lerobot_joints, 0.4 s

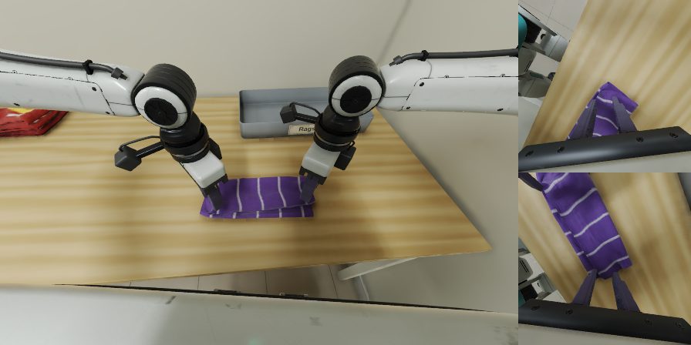R joints 102 34 -100 115 98 -83 20, 384 -111 57, -1 0 -100, 86 -51 -1, 38. L joints 106 39 -103 124 99 -80 38, 347 128 57, -1 -1 -100, 71 71 -1, 37. Torso joints 275. Base. Head 3 53. Camera 144 4 436, 60 3 -80, 5 -100 0
{"right_j1.pos": 102.1, "right_j2.pos": 34.5, "right_j3.pos": -100.4, "right_j4.pos": 115.0, "right_j5.pos": 98.2, "right_j6.pos": -82.7, "right_j7.pos": 19.6, "right_grip.pos": 29, "left_j1.pos": 105.6, "left_j2.pos": 39.2, "left_j3.pos": -103.4, "left_j4.pos": 124.4, "left_j5.pos": 98.7, "left_j6.pos": -80.0, "left_j7.pos": 38.0, "left_grip.pos": 29, "t1.pos": 275.0, "forward.pos": 0.0, "left.pos": 0.0, "turn_left.pos": 0.0, "pan.pos": 3.0, "tilt.pos": 52.7}

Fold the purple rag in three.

{"right_j1.pos": 100.7, "right_j2.pos": 34.5, "right_j3.pos": -99.3, "right_j4.pos": 114.7, "right_j5.pos": 98.2, "right_j6.pos": -83.4, "right_j7.pos": 3.7, "right_grip.pos": 27, "left_j1.pos": 104.7, "left_j2.pos": 39.5, "left_j3.pos": -103.0, "left_j4.pos": 123.9, "left_j5.pos": 99.7, "left_j6.pos": -80.2, "left_j7.pos": 21.5, "left_grip.pos": 26, "t1.pos": 273.9, "forward.pos": 0.0, "left.pos": 0.0, "turn_left.pos": 0.0, "pan.pos": 3.0, "tilt.pos": 52.6}
